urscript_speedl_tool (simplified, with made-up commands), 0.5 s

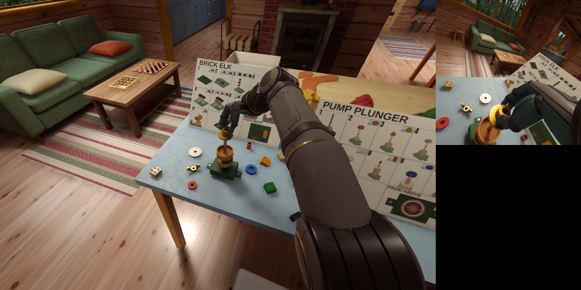R 25 363 445, -29 95 -11, -34 0 94, 17, tips 13 24 104, 20 53 105, 5 53 105. Base. Head 22 44. Camera 1342, 0 69 72, 100 0 0

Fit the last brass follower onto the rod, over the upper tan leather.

speedl(in_tool([-0.034, 0.001, 0.104, 0.00, 0.00, 0.00]), a=5)
rq_move(249)
set_thumb([0.000, 0.000, 0.000])
set_index([0.000, 0.000, 0.000])
set_middle([0.000, 0.000, 0.000])
set_base([0.000, 0.000, 0.000])
set_head([0.00, 0.00])
